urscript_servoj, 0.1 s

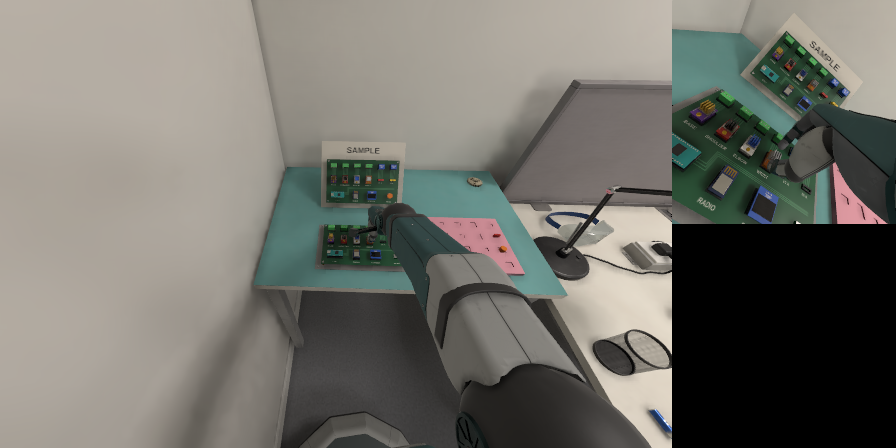R joints -85 34 86 20 6, 103 671 50, -6 6 -100, 17 98 5, 10, tips 15 28 124, 15 65 125, 7 43 68. Torso joints 477. Base. Head 83 49. Camera -51 250 605, 7 65 -76, 99 -11 0
servoj([-1.4796, 0.6013, 1.5005, 0.3449, 0.1057])
rq_move(228)
set_thumb([0.015, 0.028, 0.124])
set_index([0.015, 0.065, 0.125])
set_middle([0.007, 0.043, 0.068])
set_torso([0.477])
set_base([0.000, 0.000, 0.0000])
set_head([1.4561, 0.8612])

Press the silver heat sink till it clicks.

servoj([-1.4796, 0.5998, 1.4988, 0.3479, 0.1057])
set_thumb([0.015, 0.029, 0.125])
set_index([0.015, 0.065, 0.126])
set_middle([0.007, 0.044, 0.072])
set_base([0.000, 0.000, -0.0001])
set_head([1.4578, 0.8615])
